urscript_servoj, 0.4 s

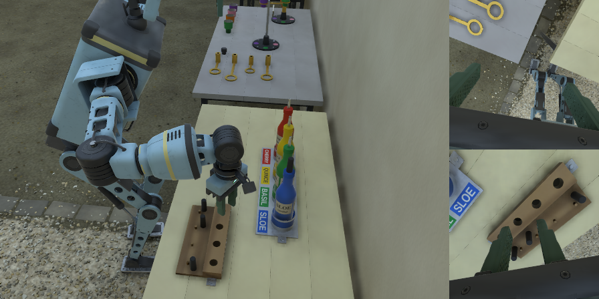R joints 129 91 -90 93 -90 100 -135, 398 -602 172, 0 0 -100, -68 -74 1, 34. L joints 15 134 35 103 135 -92 34, 422 327 379, 0 0 -100, 0 -100 0, 110. Torso joints 375. Base. Camera 347 -1322 945, 5 78 -63, 100 -6 1
servoj([2.2516, 1.5856, -1.5750, 1.6314, -1.5656, 1.7401, -2.3513]) # right
rq_move(177) # right
servoj([0.2620, 2.3421, 0.6072, 1.8033, 2.3498, -1.6009, 0.5857]) # left
rq_move(0) # left
set_torso([0.375])
set_base([0.000, 0.000, 0.0000])

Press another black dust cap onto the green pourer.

servoj([2.2863, 1.7660, -1.7512, 1.6363, -1.6120, 1.5971, -2.5020]) # right
servoj([0.2652, 2.3450, 0.6042, 1.8015, 2.3520, -1.6009, 0.5831]) # left
set_torso([0.374])
set_base([0.000, 0.000, -0.0001])
